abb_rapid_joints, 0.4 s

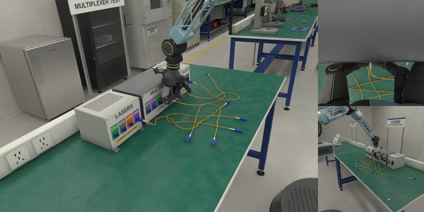R joints -18 62 -27 88 37 31 82, 831 -19 56, 12 -8 -99, -30 -95 4, 6, tips 0 -16 157, 30 126 156, 0 13 160, -30 126 156. Torso joints 610. Camera 516 1005 585, 31 -83 -46, -95 -32 -7
MoveAbsJ [-17.9,62.4,-26.6,87.8,36.9,31.2,81.8], vmax, fine, tool0;
g_MoveTo 5.5;
Set_thumb [0.0,-16.3,156.8];
Set_index [30.3,125.9,155.9];
Set_middle [0.0,12.5,159.6];
Set_ring [-30.3,126.3,155.5];
Set_torso [609.8];

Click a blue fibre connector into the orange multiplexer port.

MoveAbsJ [-17.7,63.0,-26.7,86.6,36.8,31.7,82.0], vmax, fine, tool0;
g_MoveTo 0.0;
Set_thumb [0.0,4.6,142.9];
Set_index [30.3,127.8,154.4];
Set_middle [0.0,-21.1,133.7];
Set_ring [-30.3,126.6,155.3];
